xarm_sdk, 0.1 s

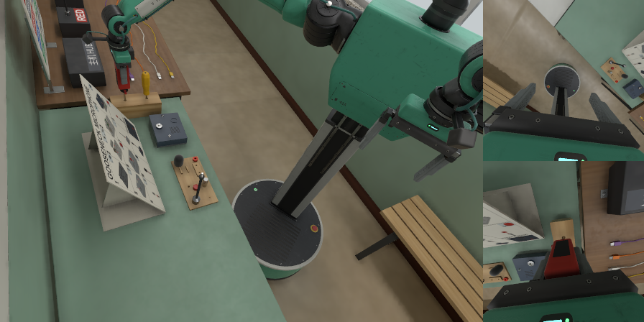R 321 -806 186, -1 0 -100, -51 -86 0, 42. L 422 51 536, 0 0 -100, 0 -100 0, 110. Base. Camera 919 -108 866, -63 -16 -76, -51 83 25
right.set_servo_cartesian([320.5, -806.3, 185.7, 179.8, 0.4, -30.4])
right.set_gripper_position(327)
left.set_servo_cartesian([421.6, 51.5, 535.5, -179.9, 0.2, 0.0])
left.set_gripper_position(850)
base.move(0.0, 0.0, 0.0)

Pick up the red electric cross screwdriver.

right.set_servo_cartesian([320.4, -806.3, 218.0, 180.0, 0.3, -30.5])
right.set_gripper_position(249)
left.set_servo_cartesian([421.3, 52.3, 535.6, -179.9, 0.1, 0.0])
base.move(-0.1, 0.1, 0.0)
